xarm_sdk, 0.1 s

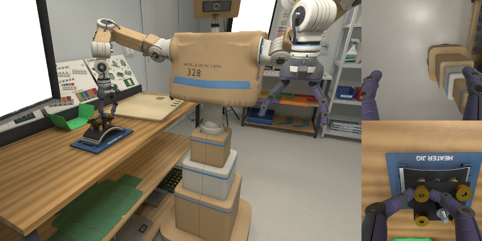R 260 -454 126, 0 0 -100, 100 -6 0, 20, tips 0 -19 146, 0 18 146. L 389 332 284, 0 0 -100, 0 -100 0, 126, tips 0 75 146, 0 -74 147. Base. Camera 976 291 485, -83 -41 -38, -43 90 -2
right.set_servo_cartesian([260.3, -453.7, 125.7, 179.8, 0.0, 86.7])
right.set_gripper_position(134)
right.move_thumb(0.0, -18.6, 145.5)
right.move_index(0.0, 17.9, 145.6)
left.set_servo_cartesian([388.9, 332.3, 284.4, 180.0, 0.1, 0.0])
left.set_gripper_position(850)
left.move_thumb(0.0, 74.6, 146.0)
left.move_index(0.0, -74.0, 146.6)
base.move(0.0, 0.0, 0.0)

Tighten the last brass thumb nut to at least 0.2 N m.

right.set_servo_cartesian([260.7, -453.5, 126.0, 179.9, -0.1, 115.2])
right.set_gripper_position(46)
right.move_thumb(0.0, -19.6, 145.5)
right.move_index(0.0, 18.9, 145.6)
left.set_servo_cartesian([388.9, 332.2, 284.4, 180.0, 0.1, 0.0])
base.move(0.1, 0.0, 0.0)
